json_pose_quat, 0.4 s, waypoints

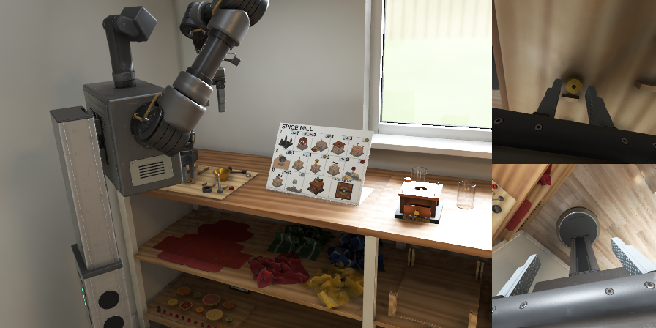R 317 -19 468, 0 0 -100, 0 -100 0, 110. L 404 530 36, 0 0 -100, 88 48 0, 37. Base. Camera -266 -1333 755, 44 84 -33, 87 -48 -6
{"right": {"position": [0.317, -0.019, 0.468], "rotation": [0.000, 1.000, 0.000, -0.001], "gripper": 0.110}, "left": {"position": [0.404, 0.530, 0.036], "rotation": [0.000, -0.512, -0.859, 0.000], "gripper": 0.037}, "base": [0.000, 0.000, 0.000]}

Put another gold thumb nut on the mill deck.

{"right": {"rotation": [0.000, 1.000, 0.000, 0.000]}, "left": {"position": [0.404, 0.529, 0.023], "rotation": [-0.002, -0.514, -0.858, 0.002]}}
